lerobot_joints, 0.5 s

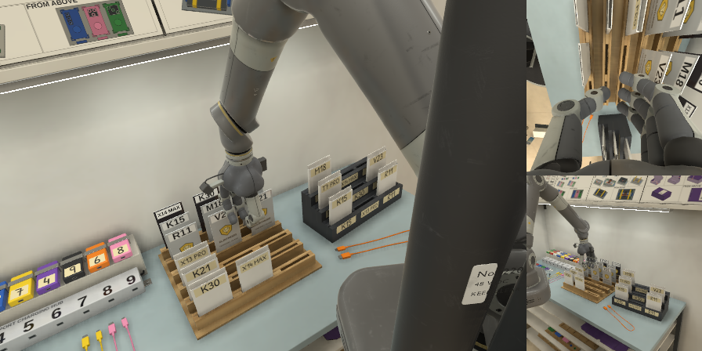R joints -64 29 -28 113 10 42 -17, 460 333 210, 9 5 -99, 87 49 11, 12, tips 0 -19 176, 30 17 178, 0 17 178, -30 17 178. Torso joints 821. Camera -204 263 735, 85 2 -53, -5 -99 -11
{"j1.pos": -64.1, "j2.pos": 28.8, "j3.pos": -28.3, "j4.pos": 113.3, "j5.pos": 9.8, "j6.pos": 42.4, "j7.pos": -17.2, "grip.pos": 8, "thumb_x.pos": 0.0, "thumb_y.pos": -18.8, "thumb_z.pos": 176.0, "index_x.pos": 30.3, "index_y.pos": 16.5, "index_z.pos": 177.9, "middle_x.pos": 0.0, "middle_y.pos": 16.8, "middle_z.pos": 178.2, "ring_x.pos": -30.3, "ring_y.pos": 16.8, "ring_z.pos": 178.1, "t1.pos": 821.3}

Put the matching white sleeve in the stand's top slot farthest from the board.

{"j1.pos": -75.6, "j2.pos": 34.9, "j3.pos": -28.1, "j4.pos": 106.9, "j5.pos": 10.6, "j6.pos": 45.0, "j7.pos": -4.7, "grip.pos": 8, "thumb_x.pos": 0.0, "thumb_y.pos": -18.5, "thumb_z.pos": 176.0, "index_x.pos": 30.3, "index_y.pos": 16.6, "index_z.pos": 177.9, "middle_x.pos": 0.0, "middle_y.pos": 16.7, "middle_z.pos": 178.1, "ring_x.pos": -30.3, "ring_y.pos": 16.7, "ring_z.pos": 178.1, "t1.pos": 820.7}
